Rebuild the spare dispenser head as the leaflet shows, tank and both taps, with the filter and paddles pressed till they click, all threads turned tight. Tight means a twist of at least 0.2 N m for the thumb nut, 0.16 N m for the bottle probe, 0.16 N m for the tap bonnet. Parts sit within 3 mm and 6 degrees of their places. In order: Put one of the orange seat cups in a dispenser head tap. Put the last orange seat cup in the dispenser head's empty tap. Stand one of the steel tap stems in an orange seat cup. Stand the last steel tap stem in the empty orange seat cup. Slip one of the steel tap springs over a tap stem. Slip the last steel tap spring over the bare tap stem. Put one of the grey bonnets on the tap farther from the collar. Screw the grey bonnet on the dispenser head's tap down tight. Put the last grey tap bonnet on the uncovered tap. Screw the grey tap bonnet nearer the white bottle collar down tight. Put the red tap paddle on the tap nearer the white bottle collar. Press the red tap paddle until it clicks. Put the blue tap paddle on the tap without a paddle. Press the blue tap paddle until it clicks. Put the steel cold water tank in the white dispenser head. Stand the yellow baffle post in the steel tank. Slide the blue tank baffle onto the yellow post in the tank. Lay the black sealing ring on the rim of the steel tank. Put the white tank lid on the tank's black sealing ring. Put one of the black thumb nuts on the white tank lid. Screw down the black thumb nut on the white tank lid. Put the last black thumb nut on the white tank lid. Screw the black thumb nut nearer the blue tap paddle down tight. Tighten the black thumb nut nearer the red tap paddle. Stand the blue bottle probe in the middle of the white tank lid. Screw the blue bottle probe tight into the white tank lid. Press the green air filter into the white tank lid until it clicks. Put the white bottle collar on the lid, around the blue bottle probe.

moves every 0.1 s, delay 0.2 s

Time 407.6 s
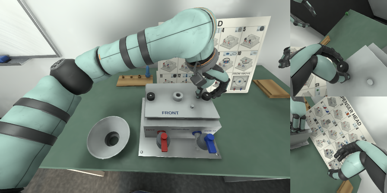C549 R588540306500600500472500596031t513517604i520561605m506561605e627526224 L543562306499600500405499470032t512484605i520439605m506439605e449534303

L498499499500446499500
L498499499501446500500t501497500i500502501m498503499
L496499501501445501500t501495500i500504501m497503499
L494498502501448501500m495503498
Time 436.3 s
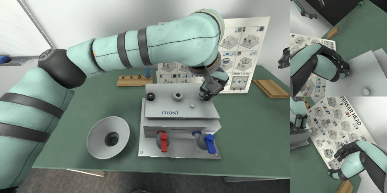C549 R588540306500600500472500596031t513517604i520561605m506561605e627526224 L543562306500600500404500473016t518477604i520447605m504450604e449532303

L500498498499516499500
L500498498500514499500t493472488m501509495
L500498497500508500500
L500498497t490472488m501508496
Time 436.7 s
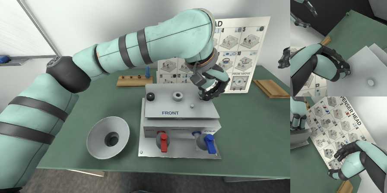C549 R588540306500600500472500596031t513517604i520561605m506561605e627525224 L543562307501600500400501495015t520477604i521446605m503451604e449536303

hold
hold
Lt490468485i497518493m501510495
L500498497500502500500t490466483i496519492m501512494
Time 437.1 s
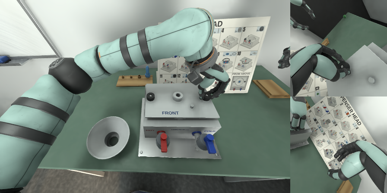C549 R588540306500600500472500596031t513517604i520561605m506561605e627525224 L544562307500600500400500496016t520477604i521446605m503451604e450536303

L500498497500505500500
L500498497500508500500t490465482
L500499497500510500500i498520491
L500499497500510500500t489466482i499521491
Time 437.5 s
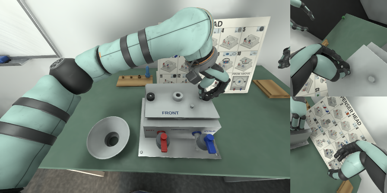C549 R588540306500600500472500596031t513517604i520561605m506561605e627526224 L544561306500600500400500502015t519476604i518446605m503451604e450537303

L500499497499510500500
L501499498499510500500
hold
L500498497t488465482i497520492
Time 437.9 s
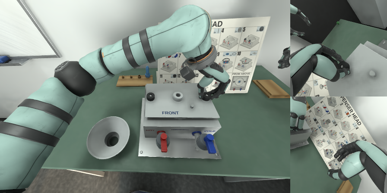C549 R588540306500600500472500596031t513517604i520561605m506561605e627526224 L544561307501600500401501517015t519477604i520446605m503451604e452539303

hold
hold
L499498499500500500500
Li495518493
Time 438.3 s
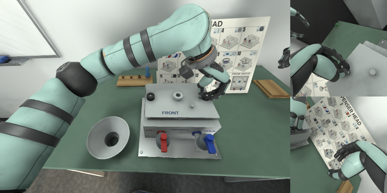C549 R588540306500600500472500596031t513517604i520561605m506561605e627526224 L544561306501600500401501517015t518477604i523447605m503451605e452539303

hold
Lt490466482m501514492
Lt494469486i495515494m501513493
Lt508492498i497507498m501504498
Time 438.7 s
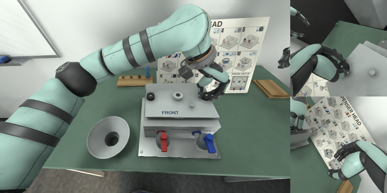C549 R588540306500600500472500596031t513517604i520561605m506561605e627526224 L544562307501600500401501516000t500462598i523448605m503453603e452539303

Lt514519509i501497501m500496502
Lt513520508i502495501m499496502
Lt512521508i502495501m499496501
Lt511521507i501496500m499497500
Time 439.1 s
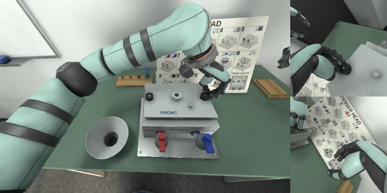C549 R588540306500600500472500596031t513517604i520561605m506561605e626526224 L544561307501600500401501517000t505458597i523447605m503450605e451539303

Lt511525507i500495500m500494500
Lt509532507i499494500m501492500
Lt511535507i498495500m502493500
Lt514536506i497497500m502495500
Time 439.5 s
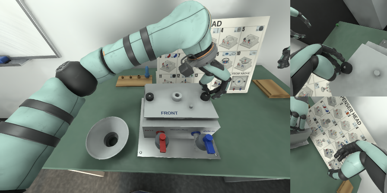C549 R588540306500600500472500596031t513517604i520561605m506561605e626525224 L544560307501600500401501517007t504463598i523442605m503444605e451539303

Lt516531503
Lt504503501
Lt497489500
Lt495485500
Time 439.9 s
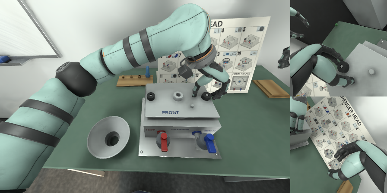C549 R588539306500600500472500596031t513517604i520561605m506561605e627526224 L544561307501600500401501517047t519498604i520439605m505439605e452539303

Lt496489500
hold
hold
L499490498500501500500
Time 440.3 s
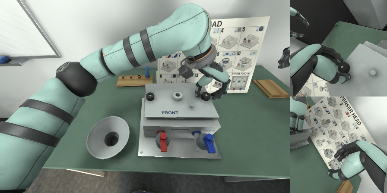C549 R588540306500600501472500596031t513517604i520561605m506561605e627526225 L543561307500600500401500517031t513483605i520439605m505439605e452539303

L499480498
L493473499500496500500
L484470502500489500500
L473473505500485500500
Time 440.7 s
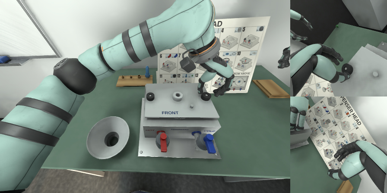C549 R588540306500600500472500596031t513517604i520561605m506561605e627526224 L542554306500600500401500515031t513482605i520439605m505439605e451534303

L465477506500483500500
L457482508500482500500
L451485509500482501500
L448488510499483501500
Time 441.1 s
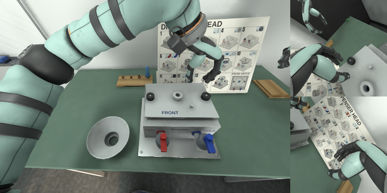C549 R588540306500600501472500596031t513517604i520561605m506561605e627526224 L528545310501600500401501489031t513482605i520439605m505439605e436526302

L447490510499484500500
L447492510500485500500
L447494511500486501500
L446495511499487501500
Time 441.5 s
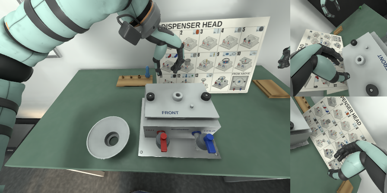C549 R588540306500600501472500596031t513517604i520561605m506561605e627526224 L506541314501600500406501465031t513482605i520439605m505439605e415523297

L446496510499487501500
L446497510500486501500
L447498511500486501500
L447498511499487501500
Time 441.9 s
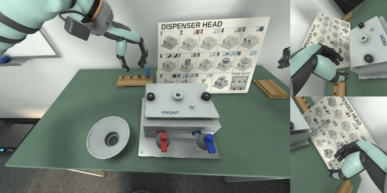C549 R588540306500600501472500596031t513517604i520561605m506561605e627526224 L482539319501600500416501446031t513482605i520439605m505439605e396522287

L447499510499487501500
L447499510500486501500
L447499511500485501500
L450499510500486501500
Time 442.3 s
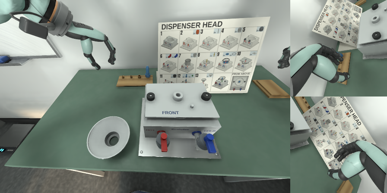C549 R588540306500600501472500596031t513517604i520561605m506561605e627526224 L459539324501600500429500430031t513482605i520439605m505439605e383522273

L454499509500487500500
L462499507500490500500
L472499505500495501500
L485499502500498501500
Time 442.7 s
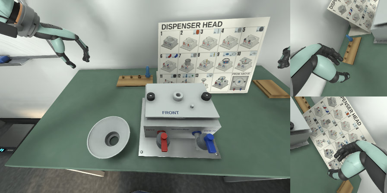C549 R588540306500600501472500596031t513517604i520561605m506561605e627526225 L439539328501600500443500418031t513482605i520439605m505439605e376522262

L495498500
hold
hold
hold
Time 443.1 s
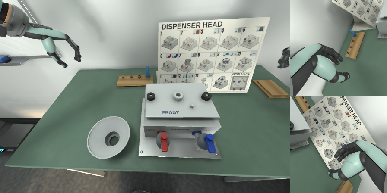C549 R588540306500600500472500596031t513517604i520561605m506561605e627526225 L435539329500600500445500417031t513482605i520439605m505439605e375522260

hold
L501499499
hold
L501499498
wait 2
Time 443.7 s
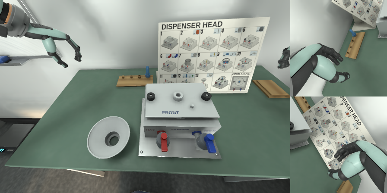C549 R588540306500600500472500596031t513517604i520561605m506561605e627526225 L436540329500600500445500417031t513482605i520439605m505439605e375522260

R489498499500499500500t500498500i500502500m500502500
R476498499500496500500
R464498500500490500500
R455499500500485500500
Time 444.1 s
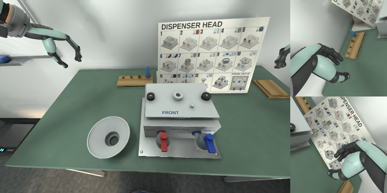C549 R583539306500600500469500595033t513516604i520562605m506563605e627526228 L436540329500600500445500417031t513482605i520439605m505439605e375522260

R450498500500482500500
R446498499500481500500
R445499499500482501500
R445499500500482501500
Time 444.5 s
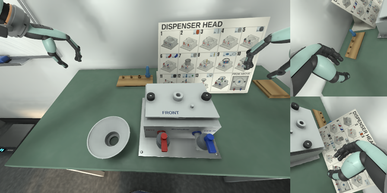C549 R562539307501600500446500584035t513516604i520563605m506563605e622529243 L436540329500600500445500417031t513482605i520439605m505439605e375522260

R446500500500481501500
R446501500500482501500
R447502500500482501500
R448504499501481501500 L500498499
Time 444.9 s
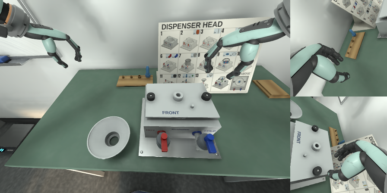C549 R537540307501600500425501566035t513516604i520563605m506563605e611530260 L436540329500600500445500417031t513482605i520439605m505439605e375522260

R450506499501481501500
R454508500500481501500
R459509500500481501500
R464511500501481501500
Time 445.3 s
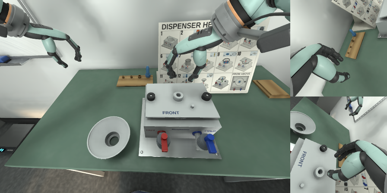C549 R515543307501600500409501541035t513516604i520563605m506563605e596533274 L436540329500600500445500417031t513482605i520439605m505439605e375522260

R471514500501482501500e471521517
R478517499500482501500
R486518499500485501500
R493516499501490501500
